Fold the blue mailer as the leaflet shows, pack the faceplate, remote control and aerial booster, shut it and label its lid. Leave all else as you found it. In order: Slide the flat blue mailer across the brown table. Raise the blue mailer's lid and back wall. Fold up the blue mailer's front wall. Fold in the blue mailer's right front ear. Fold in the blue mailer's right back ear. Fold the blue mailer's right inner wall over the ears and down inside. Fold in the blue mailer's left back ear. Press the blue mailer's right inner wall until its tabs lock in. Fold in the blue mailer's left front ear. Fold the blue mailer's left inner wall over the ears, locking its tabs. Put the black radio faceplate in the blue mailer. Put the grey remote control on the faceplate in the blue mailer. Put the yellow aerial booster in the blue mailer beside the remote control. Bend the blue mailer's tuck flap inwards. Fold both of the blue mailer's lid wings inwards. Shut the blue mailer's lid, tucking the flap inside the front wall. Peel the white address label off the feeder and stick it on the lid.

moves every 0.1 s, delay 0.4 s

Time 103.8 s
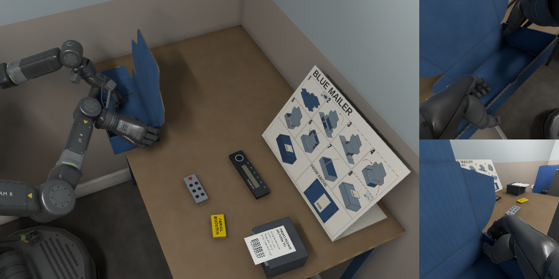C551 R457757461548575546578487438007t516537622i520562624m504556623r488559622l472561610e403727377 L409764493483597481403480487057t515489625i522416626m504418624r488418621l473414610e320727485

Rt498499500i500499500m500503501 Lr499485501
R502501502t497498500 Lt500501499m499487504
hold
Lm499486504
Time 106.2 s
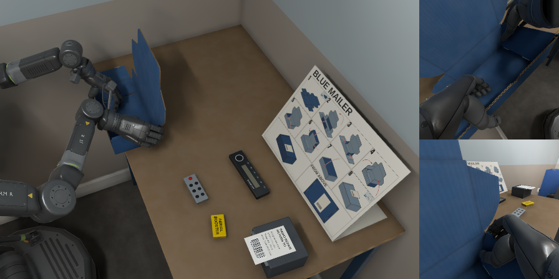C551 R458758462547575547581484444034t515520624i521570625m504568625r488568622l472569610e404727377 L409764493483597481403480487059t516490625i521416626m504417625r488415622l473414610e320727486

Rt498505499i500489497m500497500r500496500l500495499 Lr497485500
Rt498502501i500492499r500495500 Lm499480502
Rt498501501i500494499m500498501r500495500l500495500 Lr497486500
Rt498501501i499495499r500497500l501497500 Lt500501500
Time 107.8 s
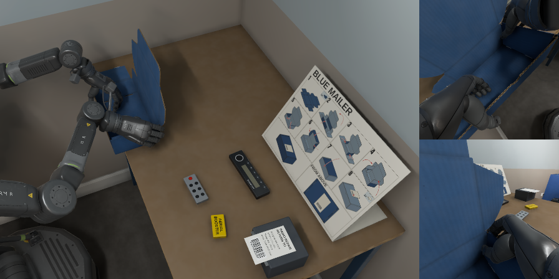C551 R459758463547575547583481447016t516531624i522563625m504561626r488557622l472559609e404726377 L409764493483597481403480487060t515491625i521416626m504417625r487415622l473414610e320727485

R499501500 Lt500499500
R497500499t499500500
R496500499
R496500499i500499500 Lt499499500
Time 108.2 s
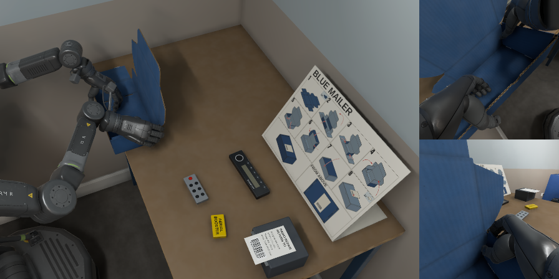C551 R459758463547575547583481447017t516531624i521563625m504562626r488557622l472559609e404726377 L409764493483597481403480487059t516490624i521416626m504417625r488415622l473414610e320727486

R497500500
hold
Lm501478502r497489500
hold
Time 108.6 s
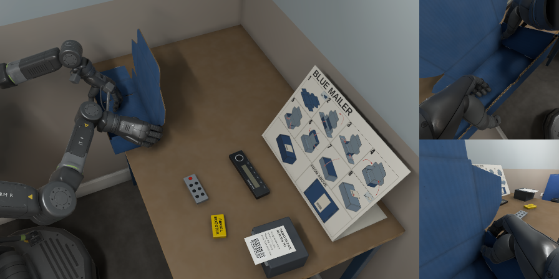C551 R457758462547575547583481447020t516530624i521566626m504562626r488557622l472559609e404727376 L409764493483597481403480487059t516490624i521416626m504417625r488415622l473414610e320727486

hold
R500501501501503502500
R500501501503507504500
R500501501505512506500 Lr498494501
R499501500505515507500 Lr498495501
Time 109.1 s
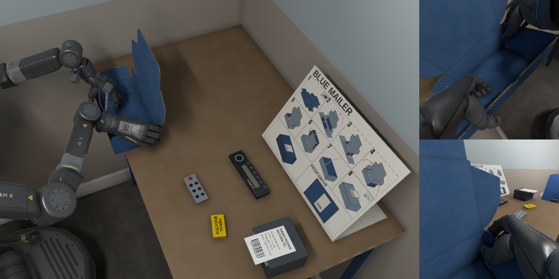C551 R456758462547575547583481447020t516530624i521568626m504562626r488557622l472559609e404727375 L409764494483597481403480487059t515490624i521416626m504417625r488414621l473414610e320727486

R499501500506517509500e494496519 Lm500477502r498496501
R500501501506517509500 Lr498497502
R501501501506517509500 Lm499477501
R501502500506516508500t499501500 Lr498498502
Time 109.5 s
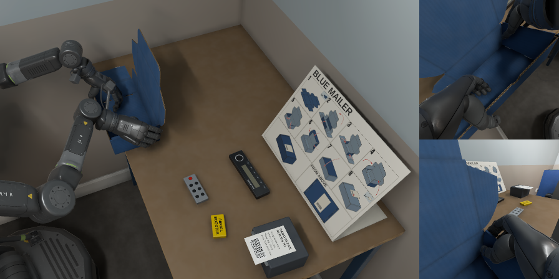C551 R456758462548575546579487440021t516529624i521568626m504562626r488557622l472559609e402727378 L409764494483597482403480487058t515490624i521416626m505417625r487411621l473414610e320727486

R501502500504513506500t500501500i500501500 Lm499476501r498499502
R501502501502508504500t499501500i500496500l500505500 Lr499499502
R501501501500504502500t500510498i500495499m500497499r500498499l501500500 Lr499500502
R502502501499502501500t500518495i500491497m500495498r500496498 Lr499501502
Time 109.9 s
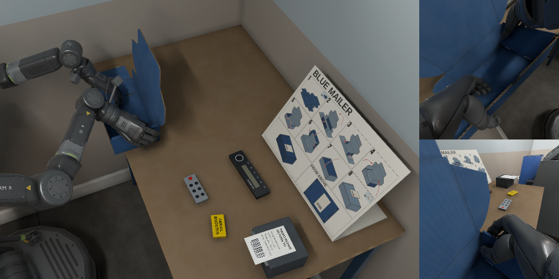C551 R455758461549577541563501423020t516529624i521565626m504562626r488557622l472559609e399726386 L409764494483597482403481487058t515490624i521416626m505417625r487411621l473414610e320727486

Rt502527490i500488495m500492496r500495498
R501501502499501500500t502525490i500488495m500492496r500494498l500499500 Lm499477501r499501502
Ri499488496m500492497l500499500 Lr499501502
R500500503499501499500t503519492i499488496r501495498 Lr500502501
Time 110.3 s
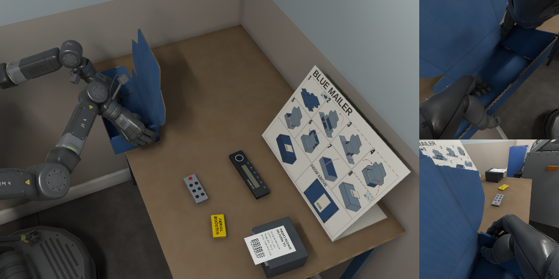C551 R455758461549579537552507415016t516530624i521562625m504561625r488559622l473560609e398724390 L410764494483597482403481487059t515490624i521416626m504416625r487412621l473414610e320727486

R500499503i499488496m500492497r501494498l500498500 Lm498478501
R500498503499500500500t504520492i500488496 Lr500502501
R499495504498500500500m501492497l500498500 Lm498479501r500503501
R499491505497500499500t504522491i499487495m501492497
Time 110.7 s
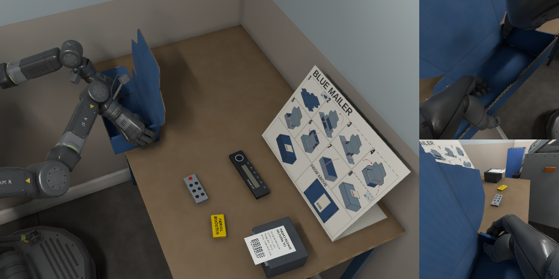C551 R456758460550579535551506414005t515538622i521558624m504558624r487556621l473559609e397724391 L410764494484597482403481487060t515490624i521416626m504415625r487413622l473414610e320727486

R499491506 Lt500499500
R500494505499499499500i499486495m500490496l500499500 Lm498480502r501503501
R500500504 Lr501504501
R500503503
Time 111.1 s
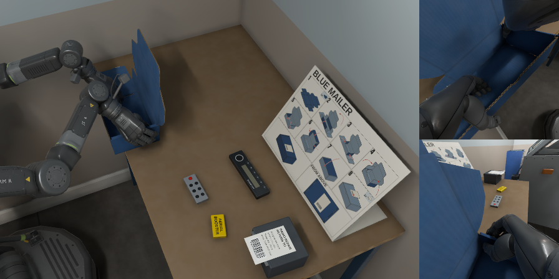C551 R455758460551580533550504414005t515538623i521558624m504557624r488556621l473557609e397723392 L410764494484597482403481487060t515490624i521416626m504415625r487414622l473414610e320727486

R500504503499500500500
R499502504
R499502504 Lm498481502r501505501
R499502504500499500500
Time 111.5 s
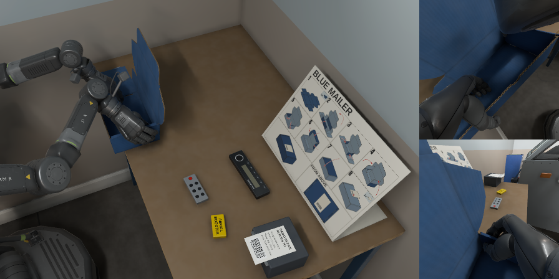C551 R455757461552580531550501414004t515538623i521558625m503557625r488556622l473555609e397723393 L410764494484597482403481487060t515491624i521416626m504415625r487414622l473414610e320727486

Lt500498500
Lm498482502
Lr501504500
R500503503t504518493i499489495m501492496 Lt500498500
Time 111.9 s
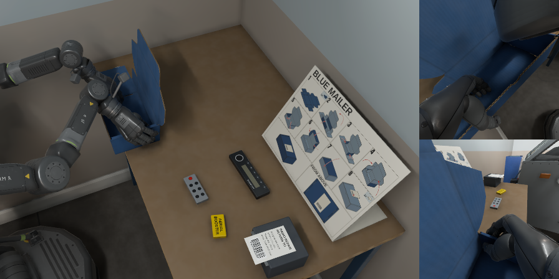C551 R456758460553580530550499413004t515538623i521558625m503556625r488555621l473555609e397722394 L410764494484597482403481487060t515491624i521416626m504415625r487415622l473414610e320727485

R500505503t504515495i499490496m501493497
R499509503t503513496i499492497r500496498 Lm499483503
R499513503t503511496m500494497r500497499e501499500 Lm499484503
R499517503t502510497m500494498e501499500 Lm499485504r500499500
